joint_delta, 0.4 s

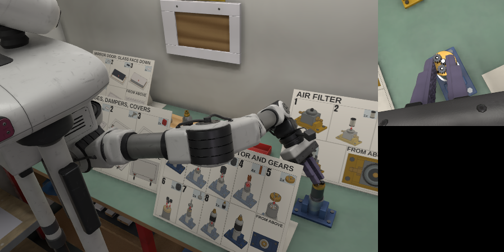R joints 77 105 -110 92 -116 86 115, 676 -464 964, -7 -68 -73, -99 12 -1, 14. Torso joints 676. Base. Camera -69 -676 1638, 61 58 -55, 65 -76 -9

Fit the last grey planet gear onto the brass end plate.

R502505505501507502492510 B500500500
